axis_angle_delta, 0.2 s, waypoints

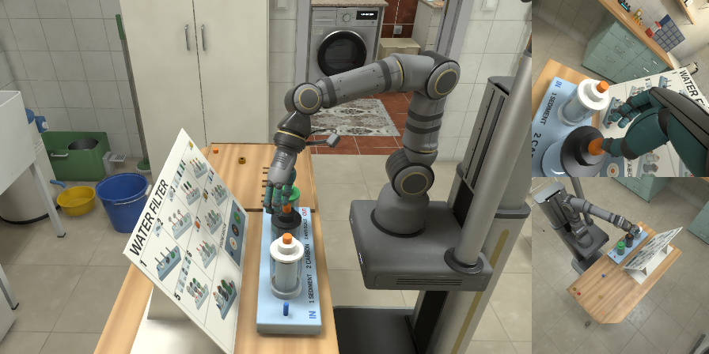R 394 229 190, 0 0 -100, 50 86 0, 25, tips 13 21 105, 20 57 105, 5 58 105. Base. Camera 408 883 684, 2 -84 -55, -100 -2 0

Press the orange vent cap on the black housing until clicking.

position: 0.0 -0.1 -1.2; gripper: 2.5; thumb: 0.0 0.0 0.0; index: 0.0 0.0 0.0; middle: 0.0 0.0 0.0
base: 0.0 -0.1 0.0
